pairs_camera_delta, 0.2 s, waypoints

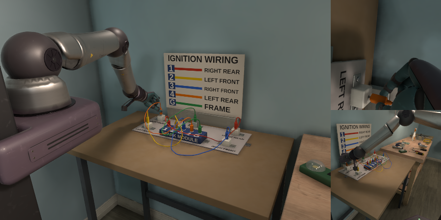R -32 -1 1332, 76 58 30, -13 -32 94, 3, tips 14 32 124, 16 56 126, 7 45 64, -10 42 57, -22 41 52. Base. Camera 503, -5 -94 -33

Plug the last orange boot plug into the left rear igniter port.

position x=+1 y=+12 z=+0 rotation rx=-0.1 ry=+0.0 rz=+0.1 grip=-3 thumb thumb_x=+3 thumb_y=+13 thumb_z=-3 index index_x=+2 index_y=-14 index_z=-5 middle middle_x=+0 middle_y=+0 middle_z=-1 ring ring_x=+0 ring_y=+1 ring_z=-1 little little_x=+1 little_y=+1 little_z=-1 | base forward=+0 left=+0 turn_left=+0.0
